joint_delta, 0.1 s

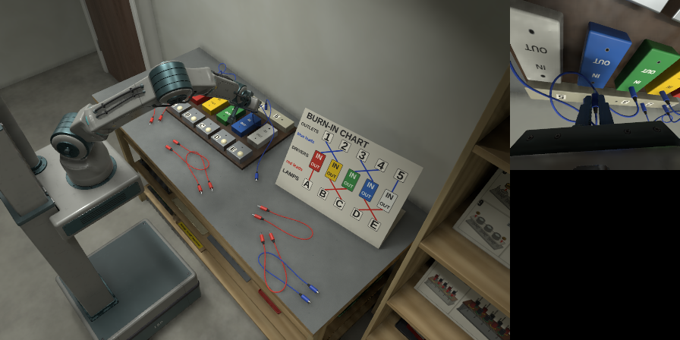R joints 48 54 45 99 -44 13 -8, 690 -102 95, 54 22 -81, -38 92 0, 11. Torso joints 540. Base. Camera -138 -1042 1164, 44 49 -75, 74 -67 -1

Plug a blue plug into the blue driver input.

R500500499500500501500489 B500500500
